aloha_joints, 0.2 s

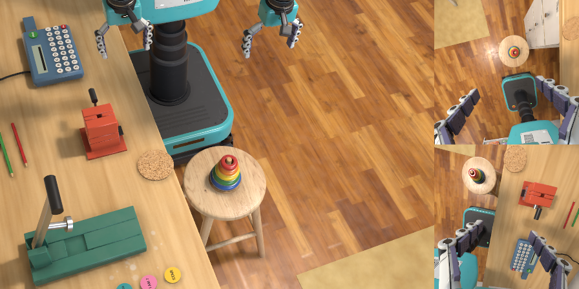R joints 13 15 133 0 90 -13, 455 -276 998, 0 0 -100, 0 -100 0, 100. L joints -10 30 122 0 90 10, 577 77 1016, 0 0 -100, 0 -100 0, 116. Torso joints 191. Camera 1394 -478 1964, -50 27 -82, 36 93 9
[-0.183, 0.519, 2.122, -0.001, 1.570, 0.182, 1.00, 0.225, 0.269, 2.320, 0.000, 1.570, -0.224, 0.87, 0.191]

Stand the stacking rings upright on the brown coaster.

[-0.134, 0.454, 2.159, -0.001, 1.570, 0.134, 1.00, 0.123, 0.338, 2.343, 0.001, 1.571, -0.122, 0.70, 0.191]
